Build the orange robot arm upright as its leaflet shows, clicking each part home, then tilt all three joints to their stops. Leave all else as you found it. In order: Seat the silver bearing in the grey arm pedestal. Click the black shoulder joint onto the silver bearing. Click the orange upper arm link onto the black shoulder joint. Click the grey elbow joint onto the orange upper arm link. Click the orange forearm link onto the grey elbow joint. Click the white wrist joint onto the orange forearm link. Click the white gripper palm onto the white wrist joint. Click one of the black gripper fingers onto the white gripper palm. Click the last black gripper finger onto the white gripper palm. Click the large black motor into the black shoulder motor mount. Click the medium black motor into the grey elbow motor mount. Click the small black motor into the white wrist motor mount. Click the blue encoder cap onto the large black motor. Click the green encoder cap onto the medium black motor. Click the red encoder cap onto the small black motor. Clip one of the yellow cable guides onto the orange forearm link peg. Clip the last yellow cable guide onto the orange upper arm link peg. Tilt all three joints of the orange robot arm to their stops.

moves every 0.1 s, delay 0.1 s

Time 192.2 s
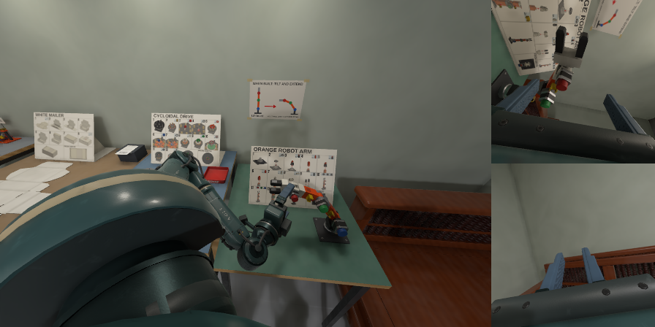C533 R670546198590468528529499404031e593504147 L536596348559500581501400500110e453567351 E552533

L499494492
hold
hold
hold
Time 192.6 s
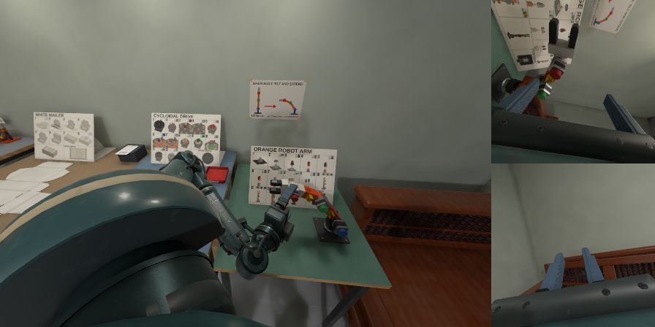C533 R670546198590468528529499404031e593504147 L535593343558500581500400500110e455568351 E552533

hold
hold
hold
hold
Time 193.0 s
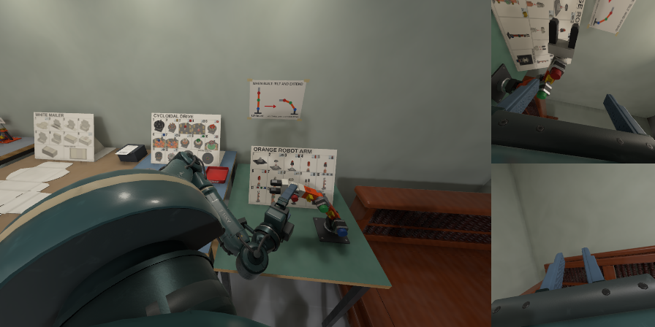C533 R670546198590468528529499404031e593504147 L535593343558500581500400500110e455568351 E552533

hold
hold
hold
hold
